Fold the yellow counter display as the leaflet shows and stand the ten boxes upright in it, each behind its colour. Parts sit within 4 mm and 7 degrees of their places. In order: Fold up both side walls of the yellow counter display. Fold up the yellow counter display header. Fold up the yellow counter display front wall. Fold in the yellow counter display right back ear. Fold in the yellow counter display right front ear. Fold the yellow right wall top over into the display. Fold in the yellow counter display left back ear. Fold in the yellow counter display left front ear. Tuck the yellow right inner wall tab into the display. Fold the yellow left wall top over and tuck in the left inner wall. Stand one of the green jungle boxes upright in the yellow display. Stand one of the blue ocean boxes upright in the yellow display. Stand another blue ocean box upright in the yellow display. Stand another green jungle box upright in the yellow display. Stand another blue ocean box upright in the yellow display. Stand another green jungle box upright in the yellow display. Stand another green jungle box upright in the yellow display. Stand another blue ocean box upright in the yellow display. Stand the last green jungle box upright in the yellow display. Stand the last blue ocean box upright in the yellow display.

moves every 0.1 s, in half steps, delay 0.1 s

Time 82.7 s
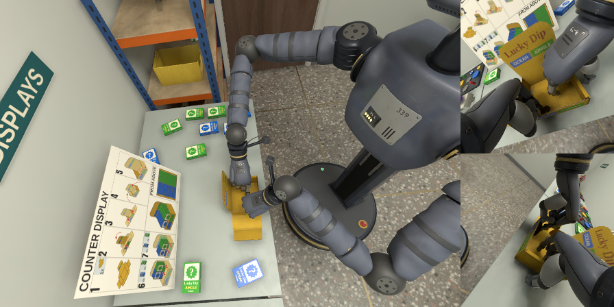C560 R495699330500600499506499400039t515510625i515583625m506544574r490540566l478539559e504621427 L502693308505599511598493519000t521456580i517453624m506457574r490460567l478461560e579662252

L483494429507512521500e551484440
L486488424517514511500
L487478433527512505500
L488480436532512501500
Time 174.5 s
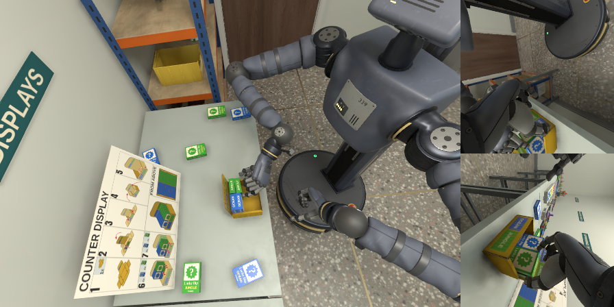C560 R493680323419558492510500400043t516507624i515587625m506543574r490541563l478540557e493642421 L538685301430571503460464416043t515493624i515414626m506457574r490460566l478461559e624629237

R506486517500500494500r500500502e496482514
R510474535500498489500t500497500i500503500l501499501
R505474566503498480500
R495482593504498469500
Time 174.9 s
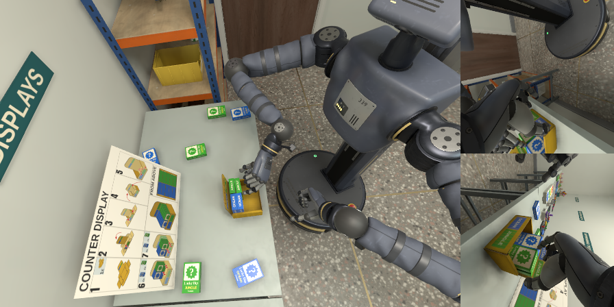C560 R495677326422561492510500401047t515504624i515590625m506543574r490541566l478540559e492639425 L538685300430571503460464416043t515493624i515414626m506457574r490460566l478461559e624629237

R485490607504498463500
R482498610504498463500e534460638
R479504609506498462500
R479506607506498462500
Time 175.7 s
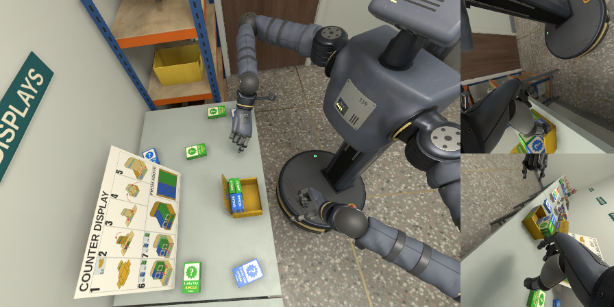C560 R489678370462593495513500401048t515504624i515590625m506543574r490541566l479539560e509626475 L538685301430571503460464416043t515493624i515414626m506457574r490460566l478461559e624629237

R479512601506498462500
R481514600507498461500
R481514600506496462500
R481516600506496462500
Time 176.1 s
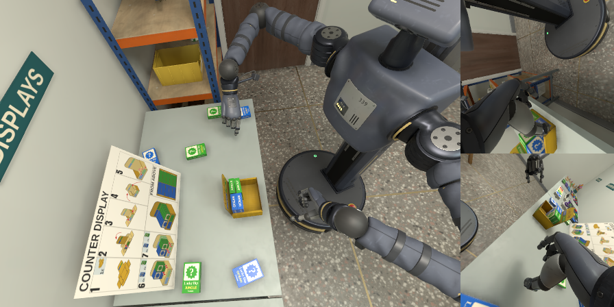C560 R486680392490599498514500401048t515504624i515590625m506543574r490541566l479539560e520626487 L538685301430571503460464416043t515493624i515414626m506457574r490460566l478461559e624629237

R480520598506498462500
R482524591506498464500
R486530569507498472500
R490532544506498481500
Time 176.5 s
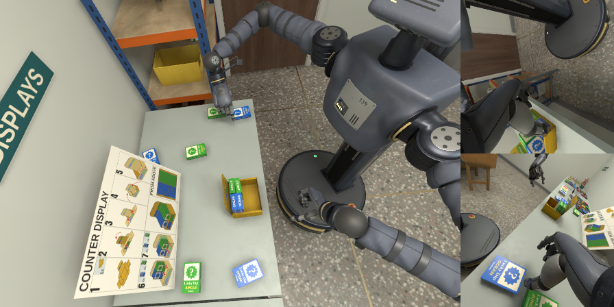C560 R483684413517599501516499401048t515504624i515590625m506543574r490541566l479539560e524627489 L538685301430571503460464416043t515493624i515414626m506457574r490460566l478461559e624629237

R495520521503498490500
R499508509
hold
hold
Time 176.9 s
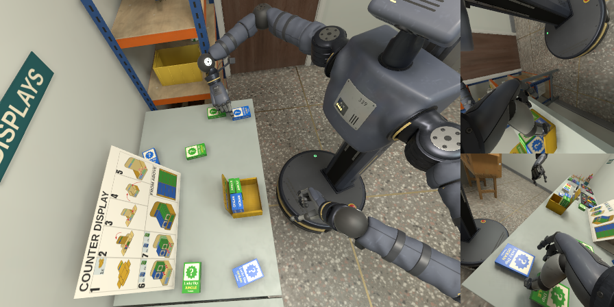C560 R481689420526597504517499401048t515504624i515590625m506543574r490541566l479539560e522628488 L538685301430571503460464416043t515493624i515414626m506457574r490460566l478461559e624629237

hold
R501518497502500499500t500503500i500497500
R503538497t500505500i500496500m500500499l500500499e492500494
R502544499t500503500i500497500m500501500l500501500
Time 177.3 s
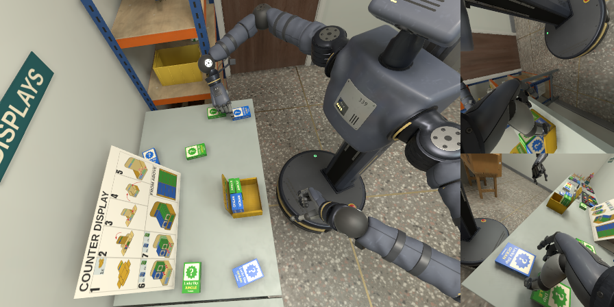C560 R482691420526596505517500401046t515505624i515589625m506543574r490541566l479539560e522628488 L538685301430571503460464416043t515493624i515414626m506457574r490460566l478461559e624629237

R500536500t500504500i500496500m500500499
R503522501t500499500i500501500m500500501
R500508500i500501500
R500500500l500499500
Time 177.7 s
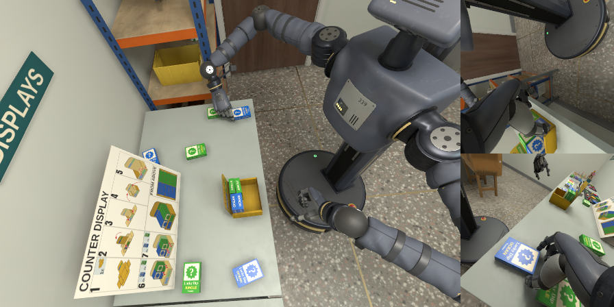C560 R482698420526596505517500401042t515508624i515586625m506544574r490541566l479540560e521629487 L538685301430571503460464416043t515493624i515414626m506457574r490460566l478461559e624629237

Rt500504500i500496500
Rt500512500i500488500
hold
Rt500511500i500488500
Rt501501500i501497500m500500499
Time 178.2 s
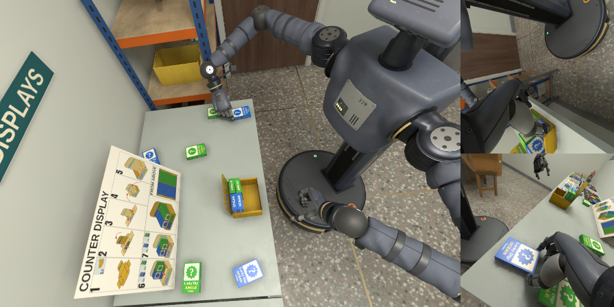C560 R482698420526596505517500401034t515513625i515581626m506544575r490541566l478539560e521629487 L538685301430571503460464416043t515493624i515414626m506457574r490460566l478461559e624629237

Rt501506499i501493499m500500497r500500497l501501498
R500496500501500502500t501507499i501493499
R501476491499500504500t500510499i501491499m500500497r500500497l501501497
R501454480500500511500m500500497r500500497l501500497
R505440460497502522500i501491499m500500497
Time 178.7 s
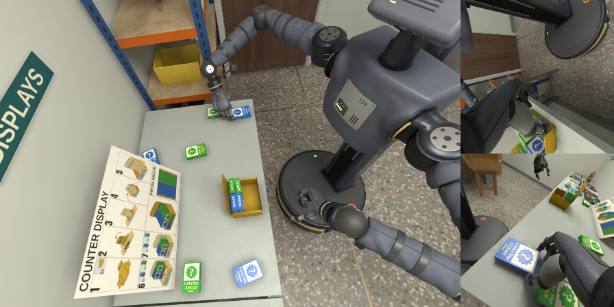C560 R482696419524597504517500401034t515513624i515580625m506544572r490541563l479540558e521628488 L538685301430571503460464416043t515493624i515414626m506457574r490460566l478461559e624629237

R508436438494502532500m500500497r500500497l500500498
R508442421492502537500m500500497r500500497l500500498
R507452413493502539500
R508460408493502541500m500500497r500501497l500501498
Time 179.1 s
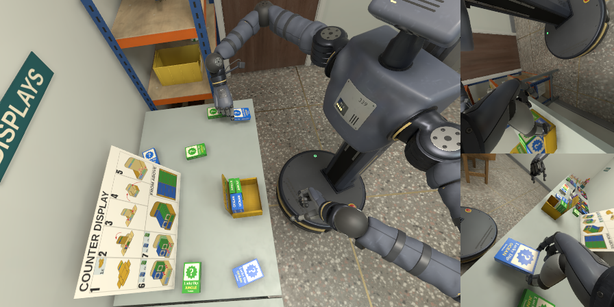C560 R482683407504600501515501401034t515513624i515580625m506544568r490541560l479540555e524626489 L538685301430571503460464416043t515493624i515414626m506457574r490460566l478461559e624629237

R510466407493502541500
R509468406493502539500t501510499m500500497l500501498e464490470
R508470404494502538500e454486459
R512474402495502540500m500501498r500501499l500501499
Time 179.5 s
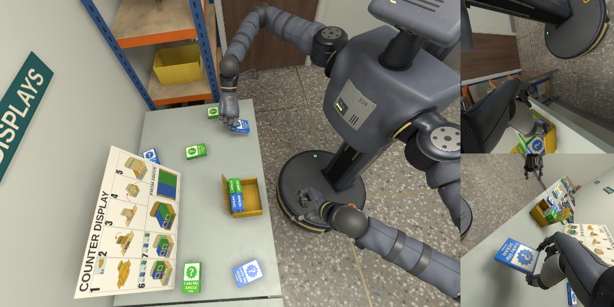C560 R483675387475597497514501401034t515513624i515580625m506544565r490541557l478541552e518625485 L538685301430571503460464416043t515493624i515414626m506457574r490460566l478461559e624629237

R516476403493502541500
R518476402493502541500
R520478402495502540500
R524480400495502540500
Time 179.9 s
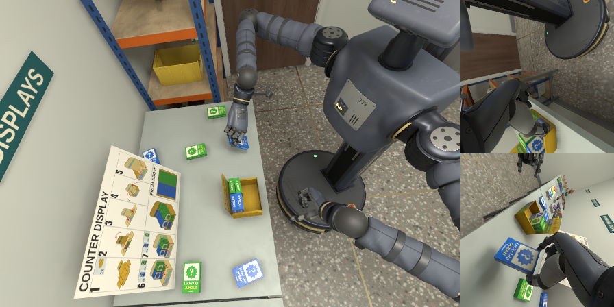C560 R485670366448585494512501401034t515513624i515580625m506545563r490542556l478542551e506624472 L538685301430571503460464416043t515493624i515414626m506457574r490460566l478461559e624629237

R528482401493502541500
R533484401493502541500
R537486402493502541500e462520358
R542490402495502540500
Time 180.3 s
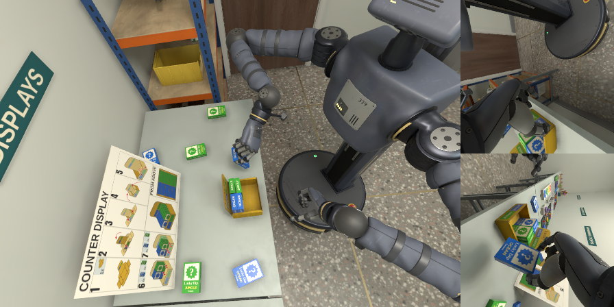C560 R490665345426567492511501401034t515513624i515580625m506545563r490542556l478542551e494629447 L538685301430571503460464416043t515493624i515414626m506457574r490460566l478461559e624629237

R546492403495500540500
R545496401495500540500
R540500405495502540500e518518360
R524506424496502531500e522512395
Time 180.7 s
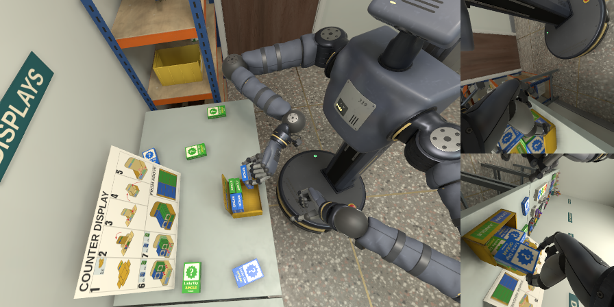C560 R499663324410542491510500400034t515513624i515580625m506545563r490542556l478542551e491633415 L538685301430571503460464416043t515493624i515414626m506457574r490460566l478461559e624629237

R508512444499500520500e515508440
R496510472500500511500
R497504491
hold
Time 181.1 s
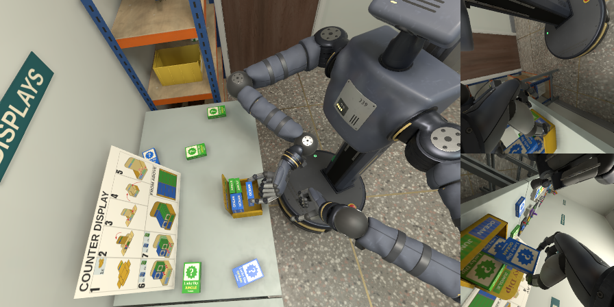C560 R501664311404526492508500400034t515513624i515580625m506545563r490542556l478542551e495635399 L538685300430571503460464416043t515493624i515414626m506457574r490460566l478461559e624629237

hold
hold
R489518498499496498500
R479538495
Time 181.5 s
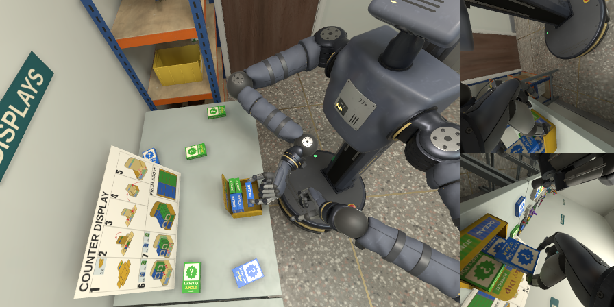C560 R501664310404526491509500400034t515513624i515580625m506545563r490542556l478542551e495635399 L538685301430571503460464416043t515493624i515414626m506457574r490460566l478461559e624629237

R483558493499498498500
R495566491e508534497
R499556492e508526493
R500536494
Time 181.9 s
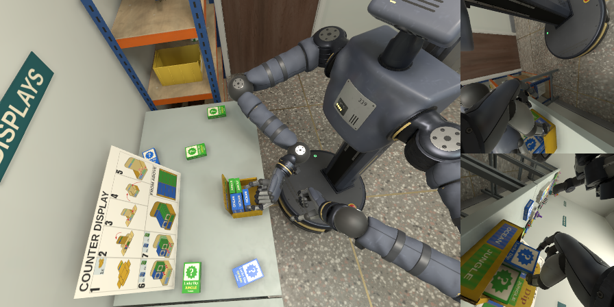C560 R498676309404527490510499401034t515513624i515580625m506545563r490542556l478542551e496641401 L538685301430571503460464416043t515493624i515414626m506457574r490460566l478461559e624629237

R494520496
R491510499
R494504500
R497504499t501507500i500493500
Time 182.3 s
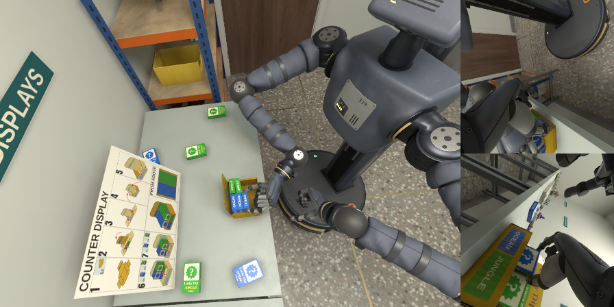C560 R497680308404527490510499401034t515513624i515580625m506545563r490542556l478542551e496644400 L538685301430571503460464416043t515493624i515414626m506457574r490460566l478461559e624629237

Rt500502500i500498500
R500500500t500499500i500501500
Rt500498500i500502500
Rt500497500i500503500
Rt500496500i500504500
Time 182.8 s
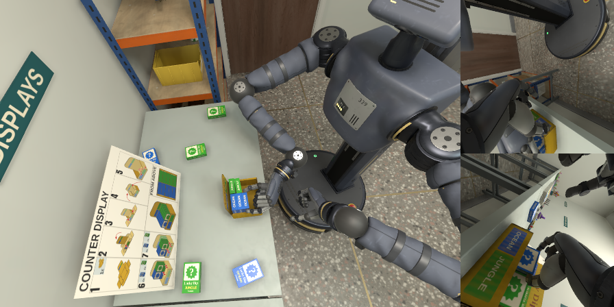C560 R497681308404527490510499401037t514511624i515582626m506545563r490542556l478542551e496644400 L538685301430571503460464416043t515493624i515414626m506457574r490460566l478461559e624629237

Ri500504500m500499505r500499502l500499501
Ri500503500m500498507r500498506l501497503
Rt501499500m500499509r500500505l501498505
Rm500500506r500499503l500499503
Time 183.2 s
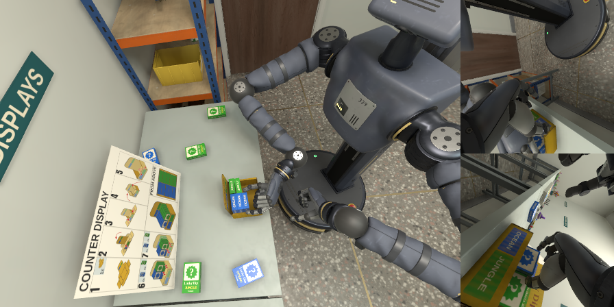C560 R497681308404527490510499401042t514507624i515586626m506543567r490541558l478540553e496644400 L538685301430571503460464416043t515493624i515414626m506457574r490460566l478461559e624629237

Rm500501504r500500502l500500502
Rr500500502l500500502
Rr500500502
R501496502t500496500i500504500m500500501r500500502
R510478509501498496500r500500502l500500502
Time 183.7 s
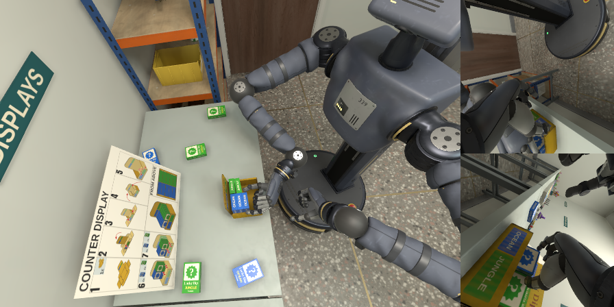C560 R497681308404527490510499401043t515507624i515586626m506544573r490541563l478539557e496644400 L538685301430571503460464416043t515493624i515414626m506457574r490460566l478461559e624629237

R514460521500498489500
R506448547503498478500t500499500r500500502
R492448573503498467500e475452585
R473458586504498463500l501500501
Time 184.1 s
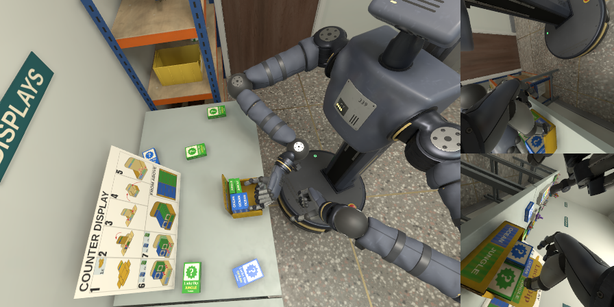C560 R499674313407535489512499401048t515503624i515590626m506544574r490541565l478539559e494640406 L538685300430571503460464416043t515493624i515414626m506457574r490460566l478461559e624629237

R461474588506498462500
R452488585506496462500
R443498578506496462500
R436506572506498462500e519458612
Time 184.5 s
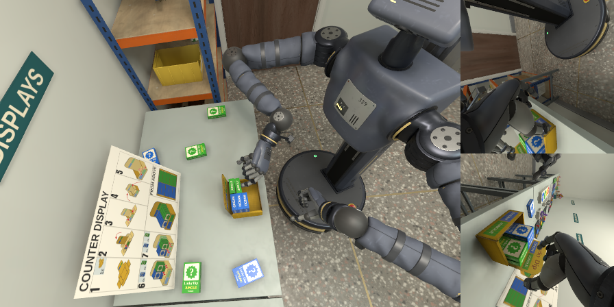C560 R492669331421560489514499401048t515503624i515590626m506544574r490541566l479539560e491631432 L538685301430571503460464416043t515493624i515414626m506457574r490460566l478461559e624629237

R434510566507498459500e523460594
R433514562507498459500e523468577
R434518560507496461500
R433522556507496461500
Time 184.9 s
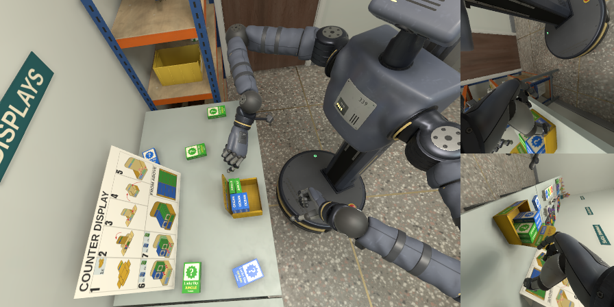C560 R479671346441580490516500401048t515503624i515590626m506544574r490541566l479539560e496623453 L538685301430571503460464416043t515493624i515414626m506457574r490460566l478461559e624629237

R431522552506498462500
R433524549506498462500
R435524549507496461500
R436526546507496461500
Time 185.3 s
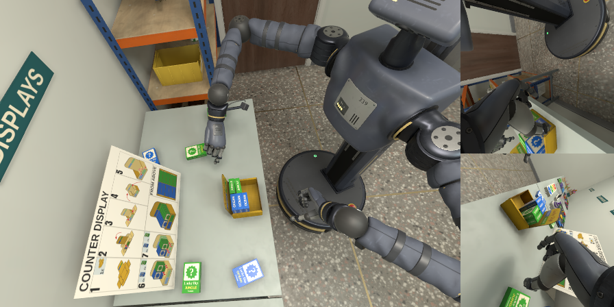C560 R467676356462592493517499401048t515503624i515590626m506544574r490541566l479539560e498621459 L538685301430571503460464416043t515493624i515414626m506457574r490460566l478461559e624629237

R437528544507496461500
R439532543507496461500
R443534542508496463500
R456534533507498472500
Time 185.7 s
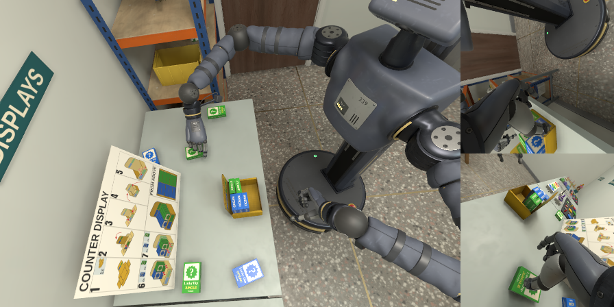C560 R452683367493600498520499402048t515503624i515590626m506544574r490541566l479539560e496627453 L538685301430571503460464416043t515493624i515414626m506457574r490460566l478461559e624629237

R471528521504500482500
R484518510
R495508504501500497500
hold
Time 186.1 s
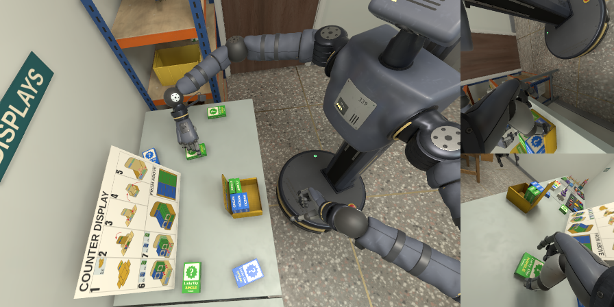C560 R446689372509600501521499402048t515503624i515590626m506544574r490541566l479539560e494632444 L538685301430571503460464416043t515493624i515414626m506457574r490460566l478461559e624629237

hold
hold
R499518503503500501500t500502500i500499500
R499536503t500506500i500494500m500500498r500500498l500500499
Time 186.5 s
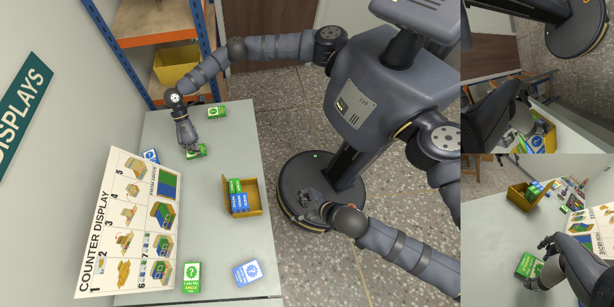C560 R446689372509600501521499402048t515503624i515590626m506544574r490541566l479539560e493632444 L538685301430571503460464416043t515493624i515414626m506457574r490460566l478461559e624629237

R498544501503500501500t500501500i500499500m500499500r500499500l500500499e499512492
R498538501t500506500i500495500m500500499r500500499
R501522502t500499500i500501500m500500501r500500501l500500501
hold
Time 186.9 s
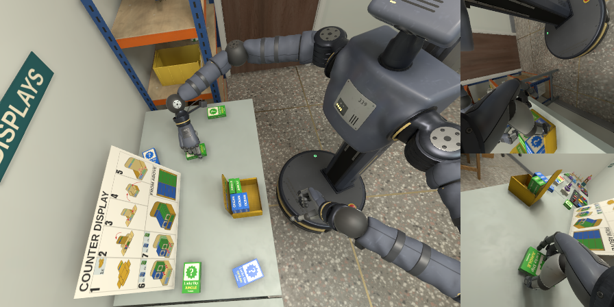C560 R446697373509600503521501402043t515507624i515587626m506543574r491540566l479539559e493634442 L538685301430571503460464416043t515493624i515414626m506457574r490460566l478461559e624629237

Rt500498500
Rt500504500i500496500
Rt500511500i500489500
Rt500511500i500489500
Rt500510500i500489500
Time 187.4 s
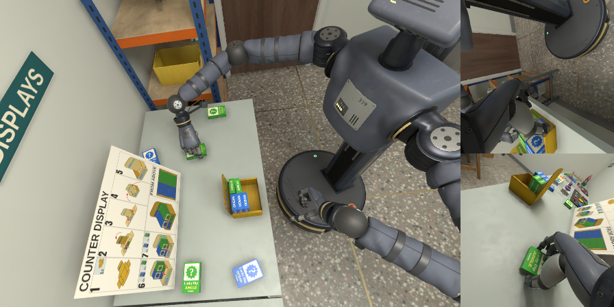C560 R446698373508600503521501402038t515510625i515583626m506544574r490541566l479539560e493635442 L538685301430571503460464416043t515493624i515414626m506457574r490460566l478461559e624629237

Rt500501500i501497500r500500499l500500499
Rt500505499i501493499m500500497r500500497l500500498
R500496500t500507499i501492499l501500497
R509482501t501510499i501491499m500500497r500500497
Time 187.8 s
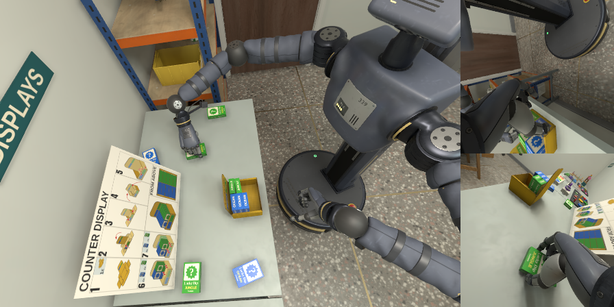C560 R446698373508600503521501402035t515512625i515580626m506544574r491541565l479539559e493635442 L538685301430571503460464416043t515493624i515414626m506457574r490460566l478461559e624629237

R523472505t501511499m500500497r499500497l501501497
R553486511m500500497
R580504516i500491499m500500497r500500497l500500498
R594500513m500500497r500500497l500500498e529486575
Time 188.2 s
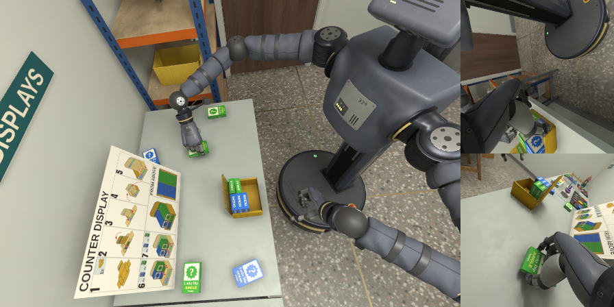C560 R449694373508600503521501402034t515512624i515579626m506544570r490540562l479540556e495633449 L538685301430571503460464416043t515493624i515414626m506457574r490460566l478461559e624629237

R593488505e527480563
R567502497t501509499m500500497r500501497l500501498e517494536
R535526498e507506513
R513528500499500498500m500500497r500501498l500501498e504512505
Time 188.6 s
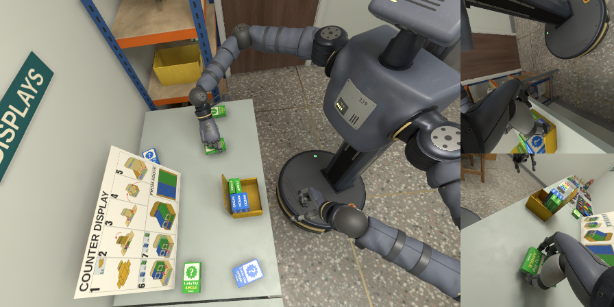C560 R469694375508600503521501402034t515513624i515579625m506544566r490541559l479540553e500631461 L538685301430571503460464416043t515493624i515414626m506457574r490460566l478461559e624629237

R502512499t500507500i501493500e499506498
Rt500502500i500498500m500500501r500500501l500499500
Rt500499500i500501500l500499501
Rt500498500i500502500
